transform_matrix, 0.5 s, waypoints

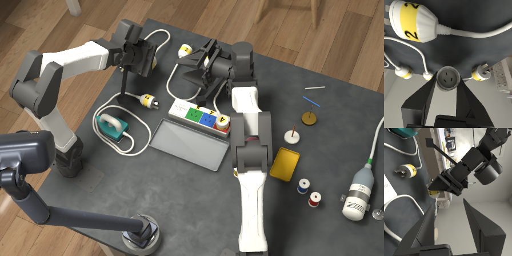R 436 150 143, -7 99 -13, -6 13 99, 66. L 423 292 57, 63 3 -78, -8 100 -2, 45. Camera -251 -406 1346, 39 31 -87, 54 -84 -5
right matrix: -0.996 -0.055 -0.066 0.436 -0.073 0.131 0.989 0.150 -0.046 0.990 -0.135 0.143; gripper: 0.066
left matrix: -0.775 -0.081 0.626 0.423 -0.077 0.996 0.034 0.292 -0.627 -0.022 -0.779 0.057; gripper: 0.045

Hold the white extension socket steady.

right matrix: -0.996 -0.055 -0.066 0.433 -0.073 0.140 0.987 0.173 -0.045 0.989 -0.143 0.133
left matrix: -0.764 0.126 0.633 0.414 -0.004 0.980 -0.200 0.246 -0.646 -0.156 -0.748 0.121; gripper: 0.035
